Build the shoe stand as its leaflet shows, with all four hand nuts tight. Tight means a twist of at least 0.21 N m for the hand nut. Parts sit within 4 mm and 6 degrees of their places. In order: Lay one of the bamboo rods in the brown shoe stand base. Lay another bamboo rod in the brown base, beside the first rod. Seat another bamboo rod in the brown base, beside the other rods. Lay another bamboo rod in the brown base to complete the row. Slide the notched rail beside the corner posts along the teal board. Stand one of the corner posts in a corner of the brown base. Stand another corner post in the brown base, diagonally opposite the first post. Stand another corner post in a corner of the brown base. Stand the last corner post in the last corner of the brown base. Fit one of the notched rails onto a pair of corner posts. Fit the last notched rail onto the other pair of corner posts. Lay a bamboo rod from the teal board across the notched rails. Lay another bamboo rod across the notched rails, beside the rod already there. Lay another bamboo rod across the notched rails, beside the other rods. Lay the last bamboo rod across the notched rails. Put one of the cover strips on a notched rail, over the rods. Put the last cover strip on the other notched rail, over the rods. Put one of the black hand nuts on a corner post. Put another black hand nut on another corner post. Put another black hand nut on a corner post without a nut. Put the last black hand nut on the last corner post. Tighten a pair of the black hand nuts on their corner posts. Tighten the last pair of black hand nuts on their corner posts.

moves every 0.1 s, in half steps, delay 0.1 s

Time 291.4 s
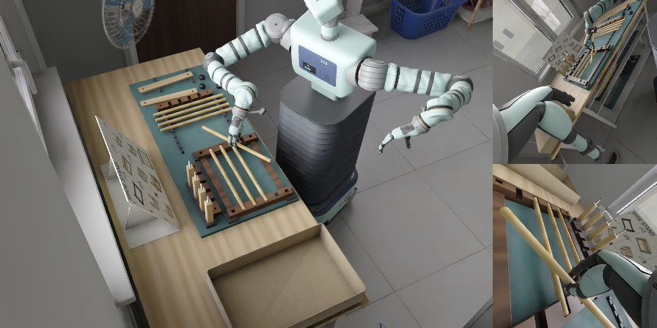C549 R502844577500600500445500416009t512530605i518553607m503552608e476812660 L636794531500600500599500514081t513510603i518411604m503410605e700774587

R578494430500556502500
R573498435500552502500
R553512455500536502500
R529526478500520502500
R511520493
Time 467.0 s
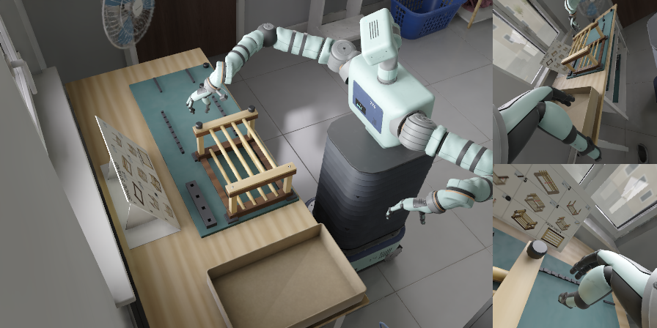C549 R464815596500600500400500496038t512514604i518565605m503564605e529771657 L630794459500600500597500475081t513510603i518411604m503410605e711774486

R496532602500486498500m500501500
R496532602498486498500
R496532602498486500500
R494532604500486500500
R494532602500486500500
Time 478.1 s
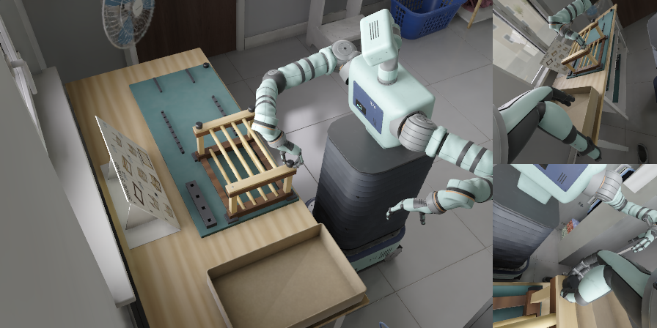C549 R548814528500600499592499462020t513522604i518554605m504555605e532786608 L631794459500600500597500475081t513510603i518411604m503410605e711774486

R502500502500602498500
R502500502500604498500
R502500502500602498500
R502500502498594498500
R502500502498582498500e499462510
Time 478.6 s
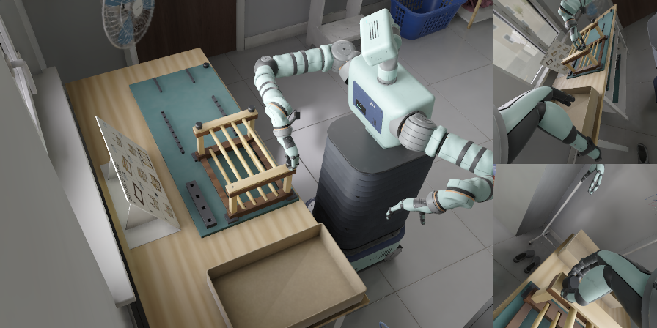C549 R548814528500600500531500405020t513522604i518554605m504555605e528781621 L631794459500600500597501475081t513510603i518411604m503410605e711774486

R502498502498550500500
hold
R501498504500502500500
hold
Rt501510498i499494499m500496499
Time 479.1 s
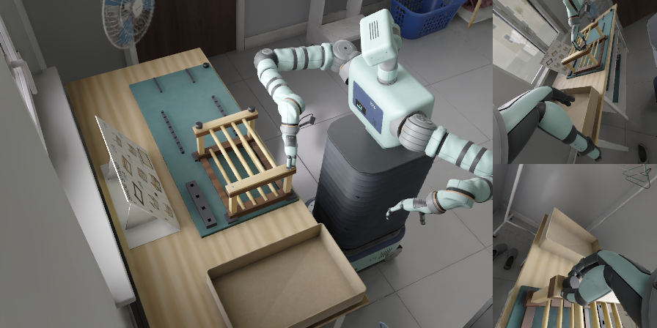C549 R548814528500600499493499400020t513522604i518554605m504555605e528776622 L630794459500600500597500475081t513510603i518411604m503410605e711774486

Rt500503500i500498500m500498500
Rt500499500i500501500m500501500
R502496502t500499500m500501500
R500494502t500499500i500502500m500502500
R500482502t500498500i500502500m500502500
R502468502t500494500i500506500m500506500
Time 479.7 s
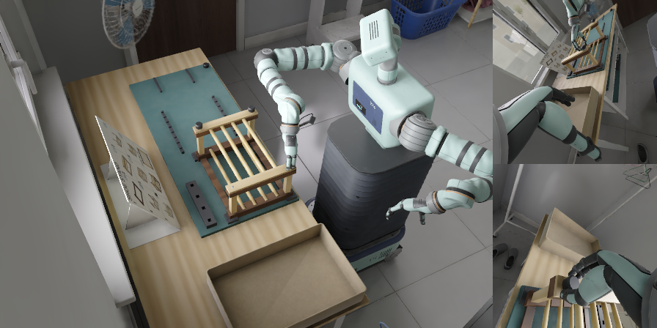C549 R548814528500600499493499400024t513520605i518556605m504557606e528775622 L630794459500600500597500475081t513510603i518411604m503410605e711774486

R501458504t500492500i500509500m500508500
R501458504t500494500i500507500
R502472502t500497500
hold
hold
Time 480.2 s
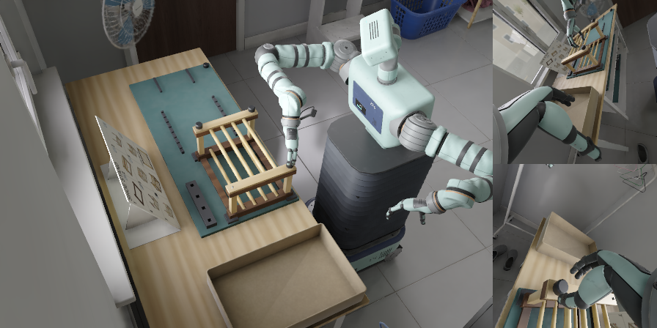C549 R549805528500600499493499400040t513513605i518565605m503565606e528770622 L631794459500600500597500475081t513510603i518411604m503410605e711774486

hold
B501500500
B509500500
B523500499
B535499499
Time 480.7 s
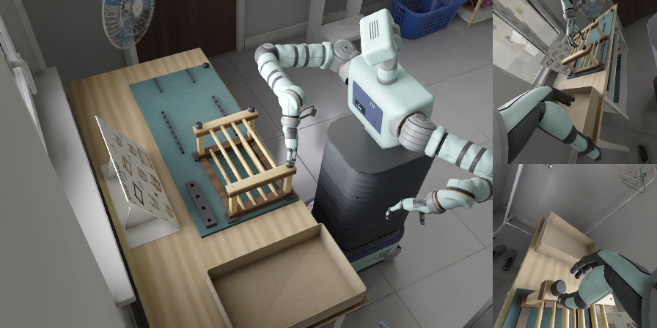C549 R547804527499600499493499400040t512513605i518565605m503566606e527770621 L629794458499600500597501475081t513510603i518411604m503410605e710774486

B538499499
B533499499
B519499499
hold
hold
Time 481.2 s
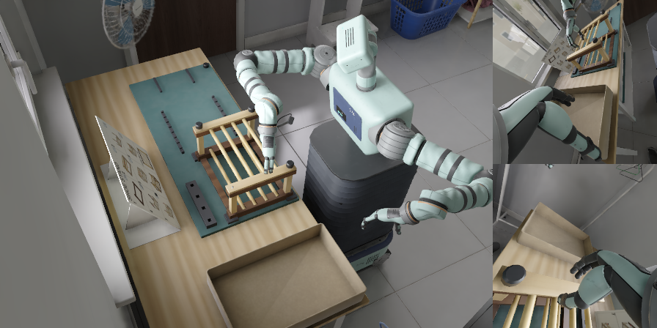C549 R530806520501600500493500400040t512513605i518565605m503566606e512770615 L611795450501600500597500475081t513510603i518411604m503410605e694774479

hold
hold
hold
hold
hold
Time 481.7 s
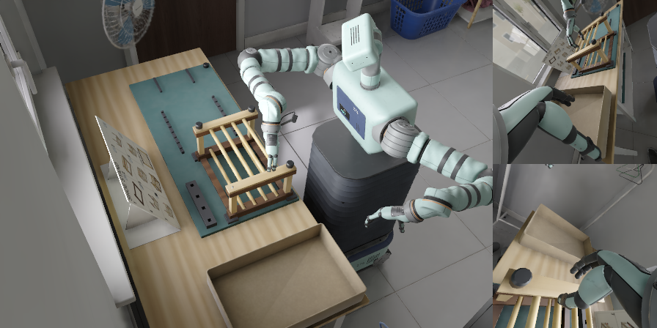C549 R531806521500600499493499400040t512513605i518565605m503566606e512770615 L613794451500600500597500475081t513510603i518411604m503410605e694774478

hold
hold
R499498508500502500500
R488500531500508500500
R478498558500516500500
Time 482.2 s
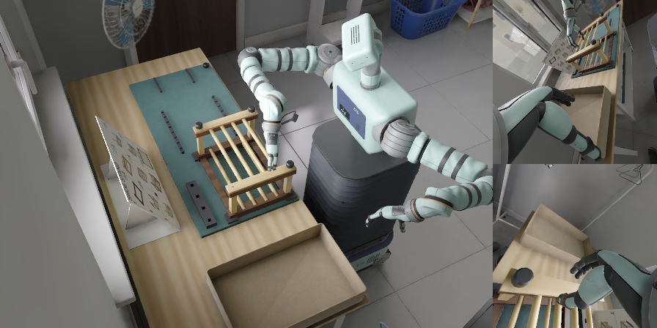C549 R532805522500600499491499400040t512513605i518565605m503566606e512770616 L614794451500600500597501475081t513510603i518411604m503410605e694774479

R473496583500524500500
R468496601500530500500
R465498606500532498500
R464500604502532498500
R464500604502532500500
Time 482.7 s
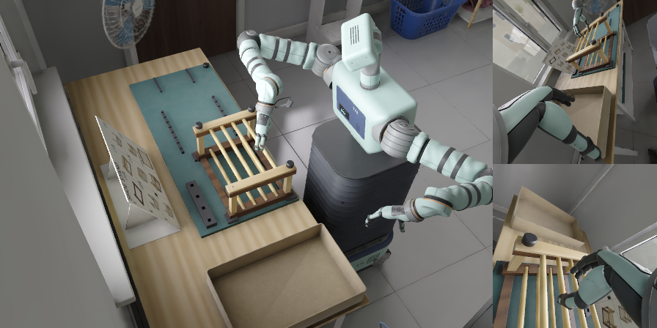C549 R523805546500600498467498406040t513512605i518565605m503566606e511767638 L614794452500600500597501475081t513510603i518411604m503410605e694774479

R463500606502532500500
R463498606502530498500
R463498606502530498500
R463498606502532500500
R464498604502532500500
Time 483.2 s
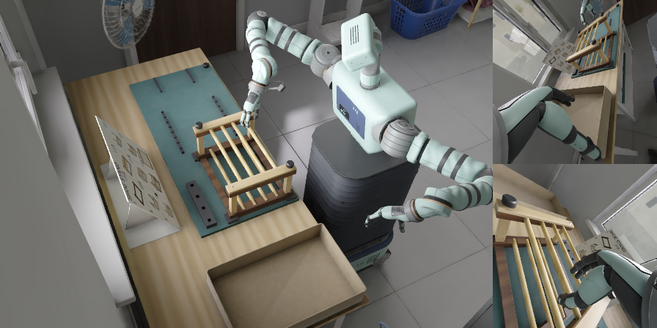C549 R512806577500600498438499421040t513513605i518565605m503566606e524763671 L614794452500600500597501475081t513510603i518411604m503410605e694774479

R464502604502532498500
R464508604502532498500
R466516604502532500500
R466524602502530500500
R464528600502530500500
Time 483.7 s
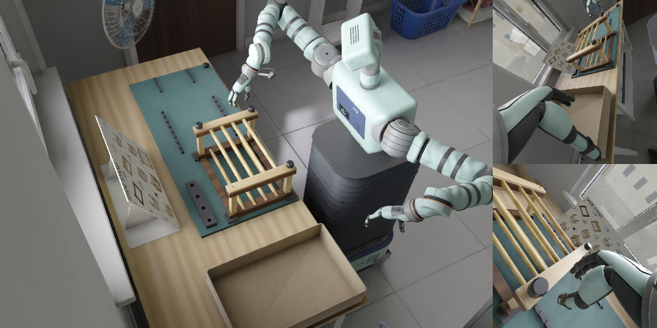C549 R501810605500600499418499443040t513513605i518565605m503566606e543759690 L614794452500600500597500475081t513510603i518411604m503410605e694774479

R465528598502530500500
R467528598502530500500
R467528598502530500500
R466528600500530500500
R466528600500530500500
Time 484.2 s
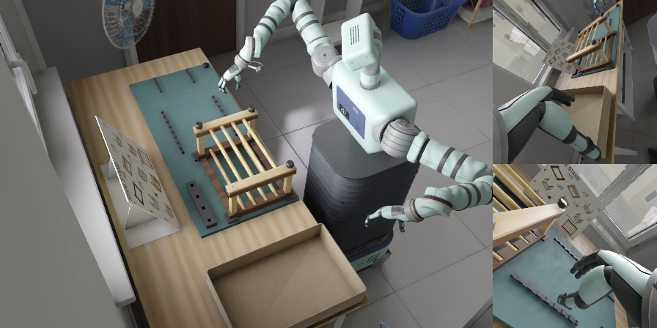C549 R492817629500600499406500466040t513513605i518565605m503566606e556756696 L614794452500600500597500475081t513510603i518411604m503410605e694774479

R467528598502530500500e523498509
R467528598502530500500
R467528598502532502500
R467530598502532502500
R467528598502530500500
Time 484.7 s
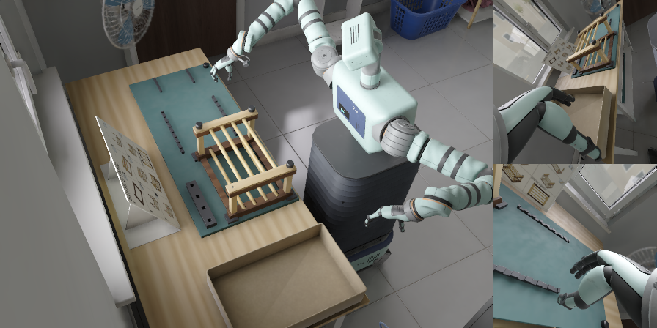C549 R483826657500600499400500494040t513512605i518565605m503566606e562754698 L614794452500600500597500475081t513510603i518411604m503410605e694774479

R467528598500530500500
R465528596500530502500
R465528596502530502500
R467528596502530500500
R467530598502530500500
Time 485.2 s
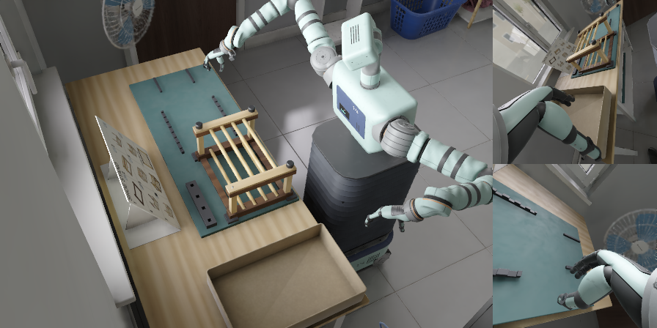C549 R472836686500600499403501525040t513512605i518565605m503566606e558756697 L614794452500600500597500475081t513510603i518411604m503410605e694774479

R465528598502530500500
R465528596502532502500
R465528594502530502500
R468530588502528500500
R477534564502520500500
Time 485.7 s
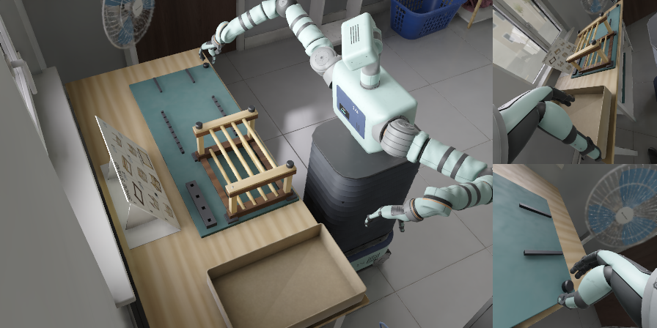C549 R463843710500600500413501549040t513512605i518565605m503566606e550762695 L614794452500600500597500475081t513510603i518411604m503410605e694774479

R485534536502512502500
R494520515
hold
R500498498
hold
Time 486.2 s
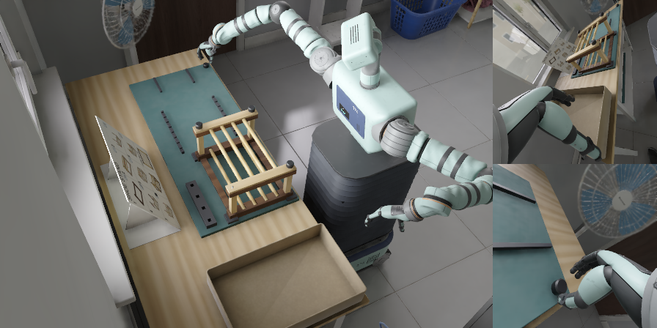C549 R461849718500600500417500556040t513512605i518565605m503566606e544769693 L613794452500600500597500475081t513510603i518411604m503410605e694774479

hold
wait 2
R502496498
R503496496
R503496496
hold
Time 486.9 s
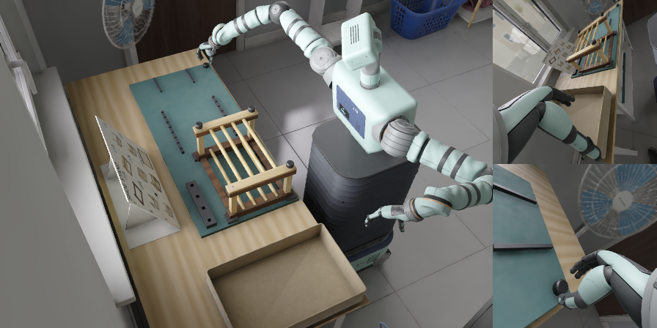C549 R460849717500600500417500555040t513512605i518565605m503566606e543769693 L614794452500600500597500475081t513510603i518411604m503410605e694774479

hold
R500512500498502500500
R500528500
R500532502
R502526502
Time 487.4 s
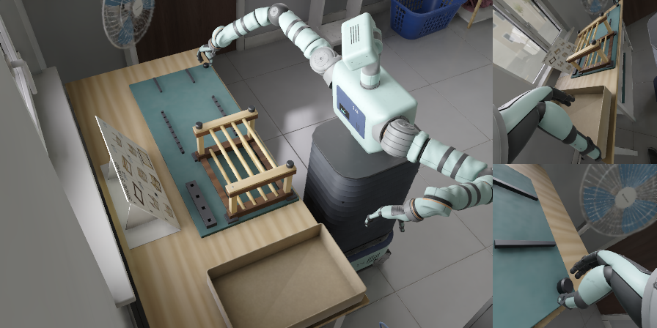C549 R460854717500600499417500556040t513512605i518565605m503566606e542771693 L614794452500600500597500475081t513510603i518411604m503410605e694774479

R502514500
hold
hold
hold
Rt500507500i499495500m500494500
hold
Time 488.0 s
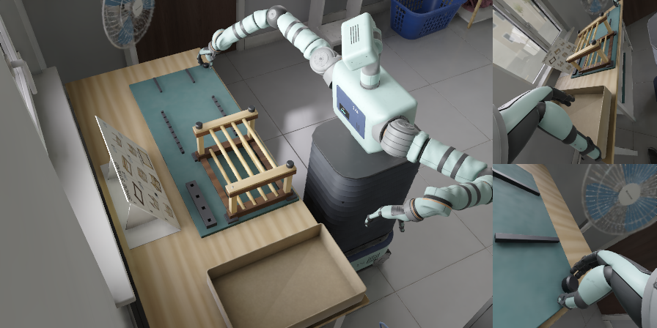C549 R460857717500600500417500556038t513514605i518565605m504565606e541773692 L614794452500600500597500475081t513510603i518411604m503410605e694774479

Rm500494500
Rt500505500i500495500m500494500
Rt500505500m500494500
Rt500505500i500495500m500494500
Rt500500499i500495500m500499499
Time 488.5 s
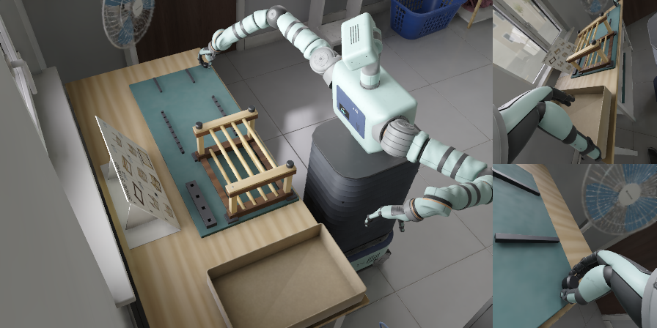C549 R460857717500600500417500556024t513521605i517558605m503557606e541773692 L614794452500600500597500475081t513510603i518411604m503410605e694774479

Ri500495500
Rt500507498i500498499m500497498
Rt501514498i500496499m500495499
hold
Rt501511498i500495499
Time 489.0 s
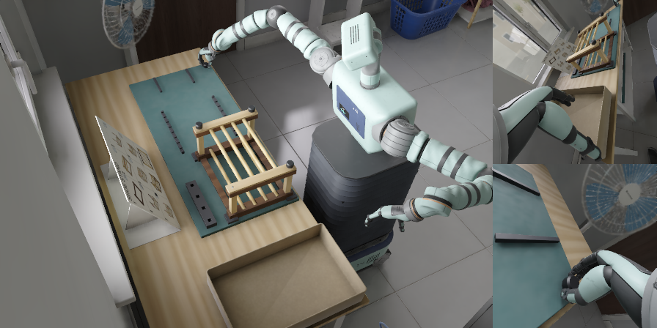C549 R460857717500600500417500556021t513522604i518556605m503556605e541773692 L613794452500600500597500475081t513510603i518411604m503410605e694774479

R503484492m500494498
R505462480500496500500
R510450457500488500500
R516454424500478500500
R521458402500472500500t500512497i499493498m501494498
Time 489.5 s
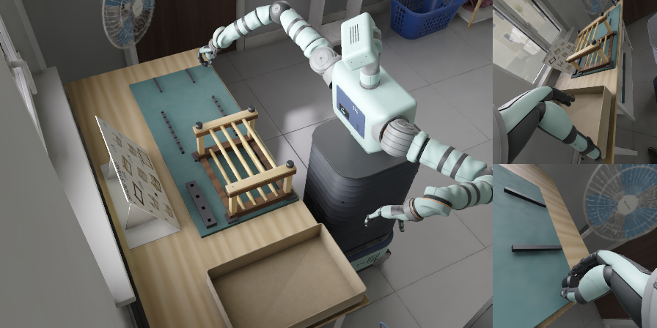C549 R461850710500600500414500551021t513523605i518556606m503556606e544768693 L613794452500600500597500475081t513510603i518411604m503410605e694774479

R522462396498470500500t500513496i499492497m501493497
R520464396498470500500
R520464396498470498500t500514496
R520464396498470498500i500493498
R520464396498470500500m500494498
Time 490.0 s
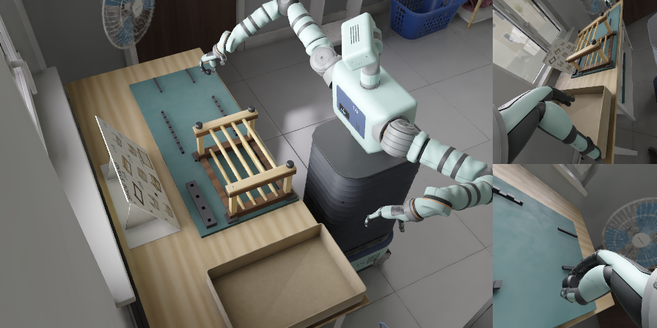C549 R466840682500600500403500525020t513522605i517555605m504555605e551760695 L614794452500600500597500475081t513510603i518411604m503410605e694774479

R520464396498470500500
R520462396498472498500
R520464396498472498500
R520464396498470500500
R520464396500470500500
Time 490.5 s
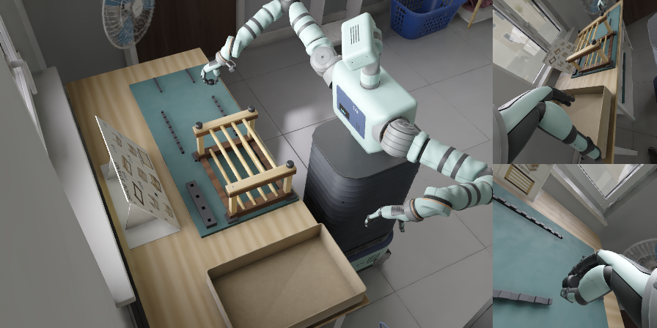C549 R472831653500600500400500498020t513522605i518555605m503555605e551759695 L614794452500600500597500475081t513510603i518411604m503410605e694774479

R520462396500470500500
R520462398498470500500
R520464398498470500500e463508477
R520464398498470500500
R520462396498470500500t500512497i500495499
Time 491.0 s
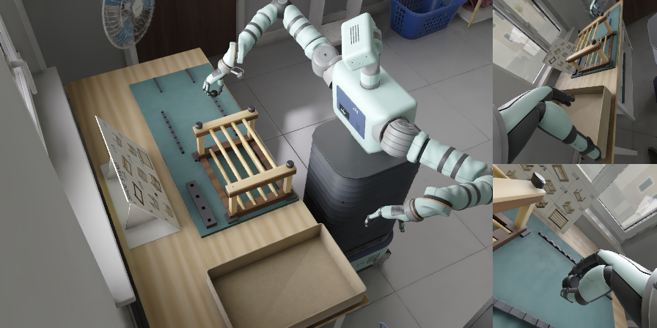C549 R477821625500600500405500470020t513522605i518555605m503555605e544761691 L614794452500600500597500475081t513510603i518411604m503410605e694774479

R520464398500472498500t500513497i500494499
R520464400500472500500t500514496m501493498
R520464400498470500500
R520464398498470500500i499493498
R520472398500472500500t499509498i499496499m500494498
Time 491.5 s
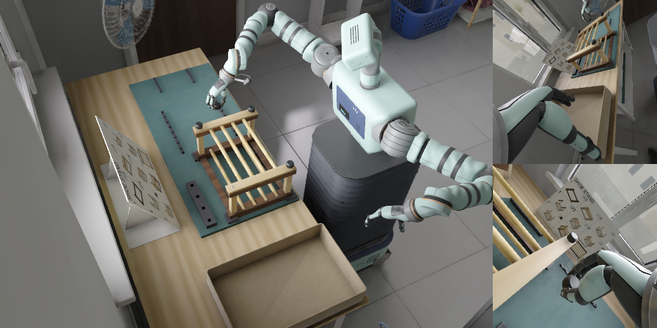C549 R483811593501600500418501443020t513523604i518555605m504556606e527764677 L614794452500600500597500475081t513510603i518411604m503410605e694774479

R520480396498470500500
R520488394498470500500
R520492394498470502500t500511497i500495498e458504420
R520492394498470502500t500513496i500494498m500493497e463506414
R520494396498470500500t501514496i500493498e467514413
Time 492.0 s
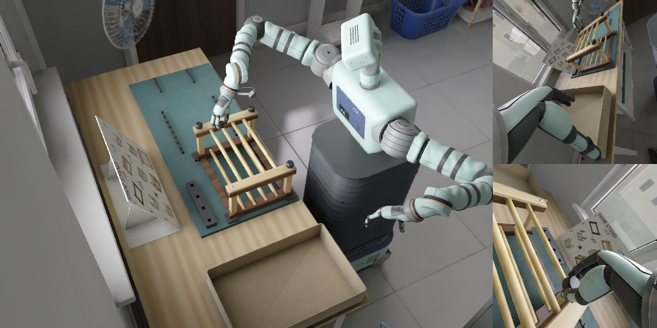C549 R487808567501600501435501424021t513522605i517555605m503556605e517765660 L614794451500600500597500475081t513510603i518411604m503410605e694774479

R520494396498470500500e474514410
R520494396498470502500
R520492394498470502500
R520494394498470500500
R520494396498470502500
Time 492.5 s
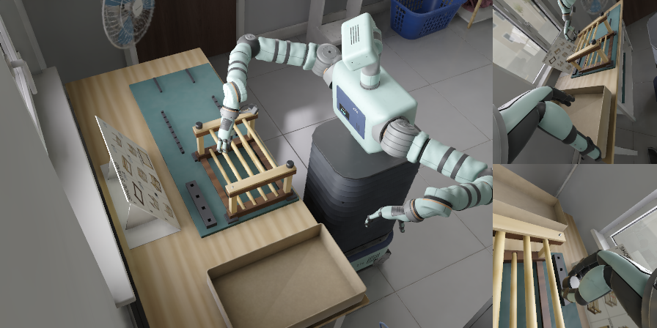C549 R493807537501600501460502408020t513522604i518555605m503555605e511768634 L614794451500600500597500475081t513510603i518411604m503410605e694774479

R518494395498470502500
R518494395498470502500
R518494399498470502500
R515506419498476502500
R509526451498486502500
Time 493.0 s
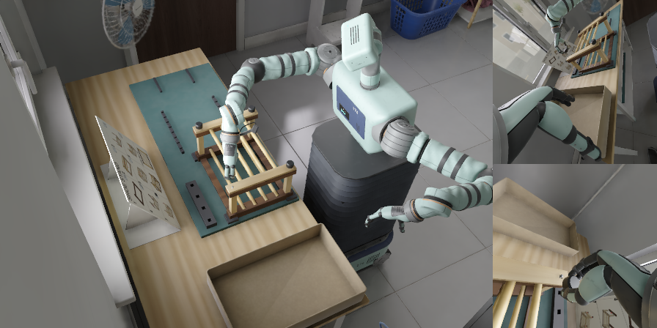C549 R498806508501600502488502401020t513522604i518555605m503555605e515772604 L614794451500600500597500475081t513510603i518411604m503410605e694774479

R503526478
R500512498
R499500504498500502500t499511497i500495499
Rt499509498i500496499m501494498
hold
